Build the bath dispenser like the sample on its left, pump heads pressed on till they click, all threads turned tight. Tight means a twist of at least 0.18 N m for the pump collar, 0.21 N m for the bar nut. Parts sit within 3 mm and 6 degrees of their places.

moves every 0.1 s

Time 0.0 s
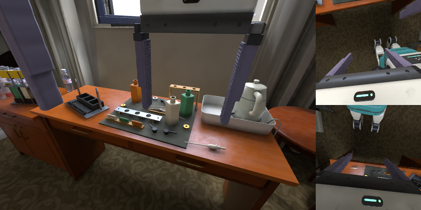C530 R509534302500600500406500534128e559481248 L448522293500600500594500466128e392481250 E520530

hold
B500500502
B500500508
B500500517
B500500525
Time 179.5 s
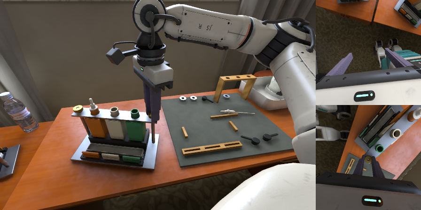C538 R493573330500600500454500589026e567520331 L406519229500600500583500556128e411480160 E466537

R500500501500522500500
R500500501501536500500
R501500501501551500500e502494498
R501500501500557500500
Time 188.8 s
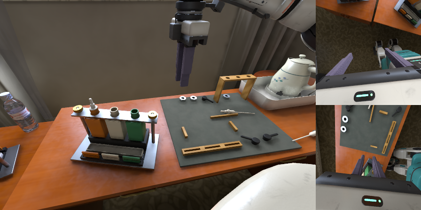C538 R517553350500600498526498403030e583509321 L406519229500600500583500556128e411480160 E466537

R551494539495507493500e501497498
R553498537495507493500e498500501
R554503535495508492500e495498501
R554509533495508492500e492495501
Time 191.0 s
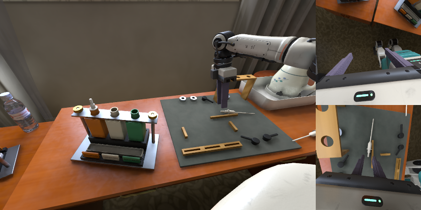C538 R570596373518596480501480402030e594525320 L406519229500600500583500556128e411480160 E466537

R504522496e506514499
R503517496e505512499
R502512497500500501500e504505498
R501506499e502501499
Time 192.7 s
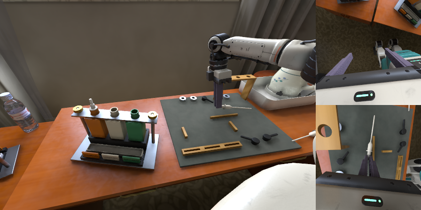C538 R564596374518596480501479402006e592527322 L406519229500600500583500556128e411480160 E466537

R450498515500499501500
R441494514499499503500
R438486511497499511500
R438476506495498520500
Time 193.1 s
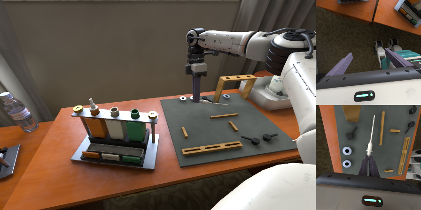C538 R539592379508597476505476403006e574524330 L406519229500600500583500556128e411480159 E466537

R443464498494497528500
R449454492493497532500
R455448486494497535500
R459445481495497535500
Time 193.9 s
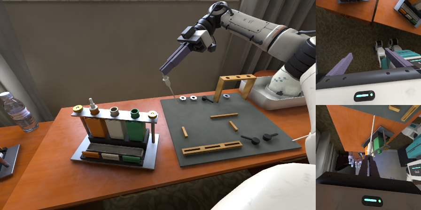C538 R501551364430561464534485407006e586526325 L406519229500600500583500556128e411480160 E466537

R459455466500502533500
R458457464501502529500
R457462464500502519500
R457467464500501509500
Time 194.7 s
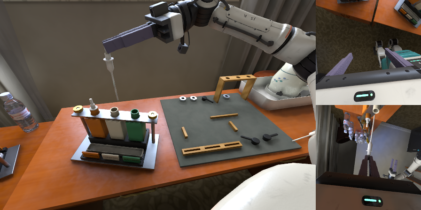C538 R464522334410526466535500406006e590527324 L406519229500600500583500556128e411480160 E466537

R486508492
R495514497
R499511500
hold
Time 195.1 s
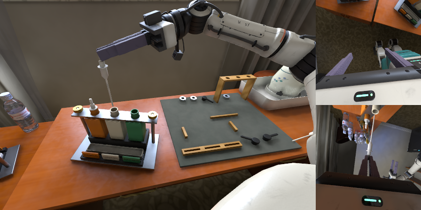C538 R462526333409525466535500406006e589528324 L406519229500600500583500556128e411480160 E466537

R500501500
hold
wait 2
R501504499
R501509499
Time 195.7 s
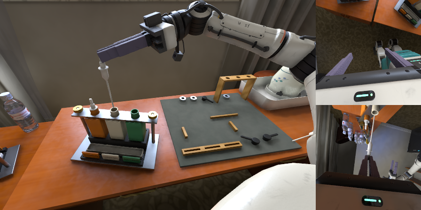C538 R462527333409526466535500406006e589528324 L406519229500600500583500556128e411480160 E466537

R501512499
R500514500499500500500
R500520500
R500527500
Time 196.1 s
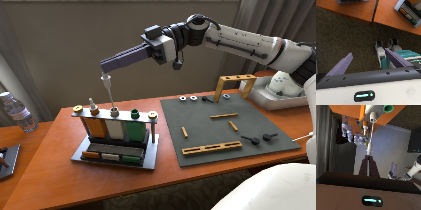C538 R462533333409525466535500406006e590530324 L406519229500600500583500556128e411480160 E466537

R500532500
R500534500
R500532500
R501527500
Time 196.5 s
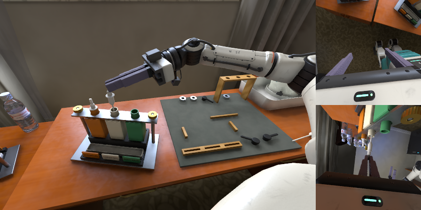C538 R462549333409525466535500406006e591535324 L406519229500600500583500556128e411480160 E466537

R501520500
R500515500
R500512500
R500512500
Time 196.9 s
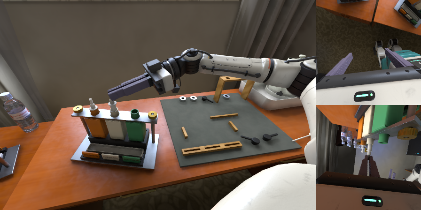C538 R462555333409525467534500406006e592537324 L406519229500600500583500556128e411480160 E466537

R500512500
R500512499
R500511500
R500510500
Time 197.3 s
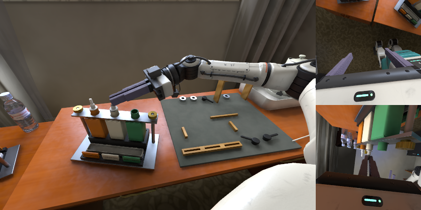C538 R462560333409525466535500406006e591539324 L406519229500600500583500556128e411480160 E466537

R500506500
hold
hold
R500501500
R500500500500500500511
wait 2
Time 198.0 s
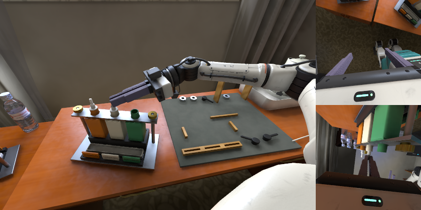C538 R462561333409525466535500406010e591540324 L406519229500600500583500556128e411480160 E466537

hold
hold
hold
R500498501
R500491500
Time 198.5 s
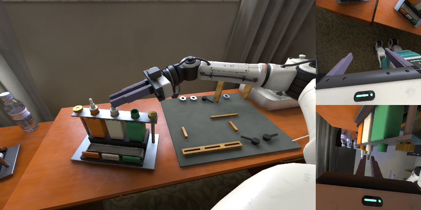C538 R462560333409525466535500406017e591540324 L406519229500600500583500556128e411480160 E466537

R500483500
R502478500
R505477500500500500518
R517481500
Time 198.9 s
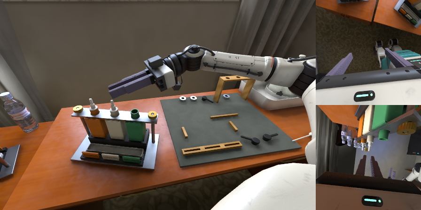C538 R464551333409525466535500406017e592537323 L406519229500600500583500556128e411480160 E466537

R531487499
R546492499
R556495500
R561499499
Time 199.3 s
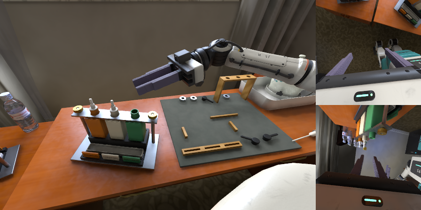C538 R485548333409525467534500406035e605538313 L406519229500600500583500556128e411480160 E466537

R562504499
R562510500501499497500
R562514500502499494500e521506467
R562518501503500489500e516507471
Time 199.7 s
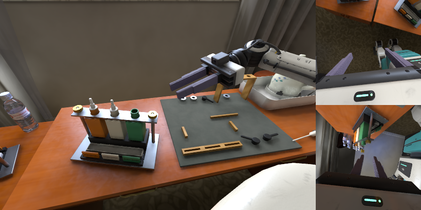C538 R512552333411531468534500406035e617540297 L406519229500600500583500556128e411480160 E466537

R562521501505500485500e512506475
R562523502506499481500e510502480
R563525502506500479500e507501484
R564526503506500478500e506503485
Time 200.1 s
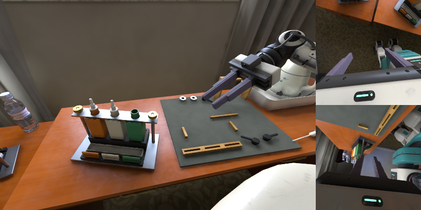C538 R539562334423557472533499406035e622542287 L406519229500600500583500556128e411480160 E466537

R564524504507500478500
R565522505507500478500
R566521505507500478500
R566520505507500478500
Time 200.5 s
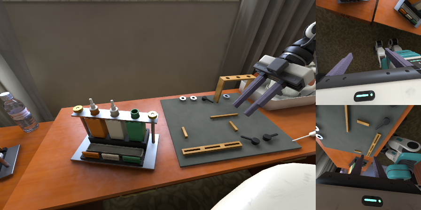C538 R568572335444581480532499405035e625542281 L406519229500600500583500556128e411480160 E466537

R566518506507501478500e504483485 Le500500500
R568516506507501478500e504472482
R568514506507501478500e502464480
R568513507507501479500e500462478
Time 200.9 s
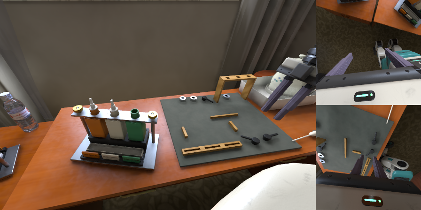C538 R597578338472596490530499404035e626531273 L406519229500600500583500556128e411480160 E466537

R568512507507500479500e498469483
R567512506507500481500e499483485
R566513506506501484500e500494488
R565513505505501488500e501499494
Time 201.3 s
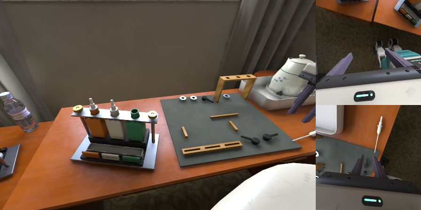C538 R622583340495600498529500404035e626523267 L406519229500600500583500556128e411480160 E466537

R563513504503500493500
R561514503
R558515503500500498500
R548514503
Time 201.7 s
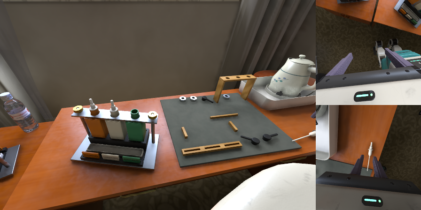C538 R652589342501600500529500404035e626524270 L406519229500600500583500556128e411480159 E466537

R535512502
R520512501
R508513501
R502509501
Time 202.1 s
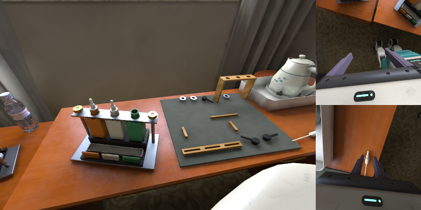C538 R659594342502600500529500404035e625526274 L406519229500600500583500556128e411480159 E466537

hold
hold
hold
hold
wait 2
